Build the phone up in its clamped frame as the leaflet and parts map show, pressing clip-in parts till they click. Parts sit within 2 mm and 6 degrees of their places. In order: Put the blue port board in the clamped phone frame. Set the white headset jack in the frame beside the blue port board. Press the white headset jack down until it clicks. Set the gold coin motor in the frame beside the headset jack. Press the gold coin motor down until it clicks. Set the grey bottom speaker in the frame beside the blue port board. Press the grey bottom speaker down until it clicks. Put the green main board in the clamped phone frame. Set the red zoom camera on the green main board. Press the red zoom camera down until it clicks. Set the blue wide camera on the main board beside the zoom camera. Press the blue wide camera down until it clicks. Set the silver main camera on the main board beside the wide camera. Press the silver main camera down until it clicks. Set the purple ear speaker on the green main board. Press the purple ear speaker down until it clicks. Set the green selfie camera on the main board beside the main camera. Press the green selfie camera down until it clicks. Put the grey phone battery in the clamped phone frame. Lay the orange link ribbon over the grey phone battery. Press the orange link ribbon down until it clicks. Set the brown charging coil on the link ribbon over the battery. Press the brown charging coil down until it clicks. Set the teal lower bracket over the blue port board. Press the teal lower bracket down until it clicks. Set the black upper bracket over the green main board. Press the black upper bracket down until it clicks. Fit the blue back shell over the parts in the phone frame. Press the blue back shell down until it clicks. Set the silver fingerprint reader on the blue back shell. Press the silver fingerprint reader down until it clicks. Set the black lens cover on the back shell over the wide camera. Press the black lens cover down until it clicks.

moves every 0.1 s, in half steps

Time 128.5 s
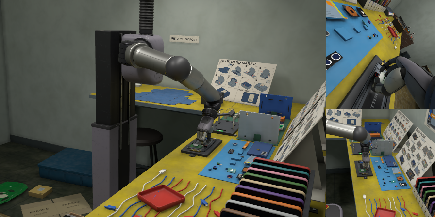C514 R547622591500600500450500413011t514523590i514558592m506537559r492533555e514542567

R503490433500496500500t500499500i500501500
R507496397500492500500i500498500
R509498367500490500500
R508500351500490500500
R509498344500490500500
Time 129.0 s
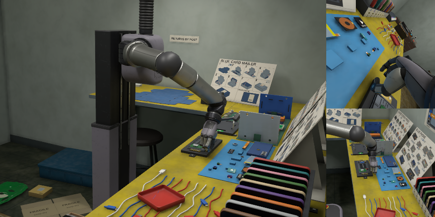C514 R548621568500600500455500411012t514522590i514557592m506537563r492533555e505537560

R508500347500490500500
R507506367500490500500
R505512398
R502516436497494499500
R501514468
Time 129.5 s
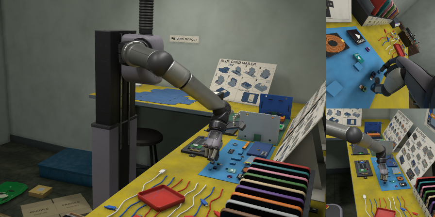C514 R550624546500600501460500408012t514522590i514557592m506537563r492533555e498536556

R501510488
hold
hold
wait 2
R501502502
R501506502500502500500
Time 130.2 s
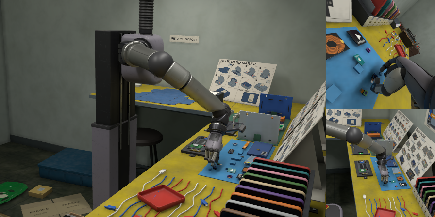C514 R550625544500600500460500408012t514522590i514557592m506537563r492533555e499537557

R501512502
R501514502
R499514503
R499510503
hold
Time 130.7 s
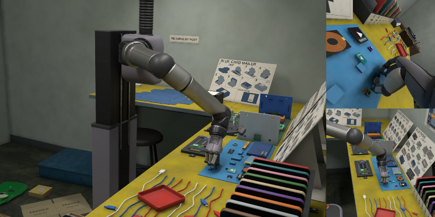C514 R550627544500600500459500409012t514522590i514557592m506537563r492533555e500539557

hold
hold
Rt500504500i501495500
hold
Ri501495500
Rt500502500i500495500
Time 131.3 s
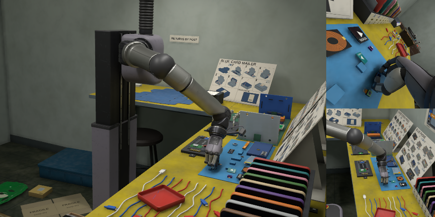C514 R550628544500600500459500409006t514526590i515552592m506537563r492533555e500539557

Rt500502500i500495500
Rt500498500i500495500
Rt500497500
Rt500501499i500498498m500500499
Rt500504498m500500497r500500498
